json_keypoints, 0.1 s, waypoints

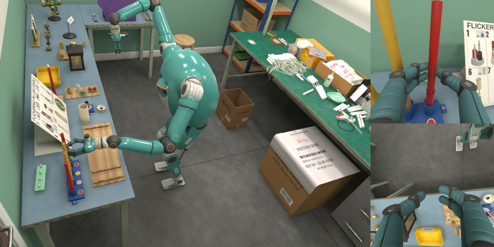R 359 -429 285, -8 -12 -99, 6 99 -12, 26, tips 0 -22 145, 12 21 146, -12 21 146. L 733 320 160, 98 -15 -14, -15 -99 1, 10, tips 0 14 145, 12 -13 146, -12 -14 146. Base. Camera 605 1335 1260, -33 -66 -67, -94 32 14
{"right": {"points": [368.8, -414.4, 403.7, 357.6, -451.3, 287.7, 360.2, -406.1, 282.1], "thumb": [0.0, -22.0, 145.3], "index": [11.5, 20.7, 146.3], "middle": [-11.5, 20.7, 146.3]}, "left": {"points": [615.0, 337.9, 176.7, 730.4, 305.6, 159.9, 734.7, 335.3, 159.6], "thumb": [0.0, 13.7, 144.7], "index": [11.5, -13.1, 146.2], "middle": [-11.5, -14.0, 146.1]}, "base": [0.0, 0.0, 0.000]}

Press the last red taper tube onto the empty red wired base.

{"right": {"points": [368.2, -415.2, 404.4, 357.3, -452.0, 288.4, 359.8, -406.5, 282.8], "thumb": [0.0, -22.5, 145.1], "index": [11.5, 21.0, 146.3], "middle": [-11.5, 21.0, 146.3]}, "left": {"points": [615.0, 338.8, 159.6, 731.1, 310.6, 144.1, 734.1, 330.4, 143.9], "thumb": [0.0, -10.8, 131.8], "index": [11.5, 7.1, 137.1], "middle": [-11.5, 5.2, 137.7]}, "base": [-0.2, 0.0, 0.000]}
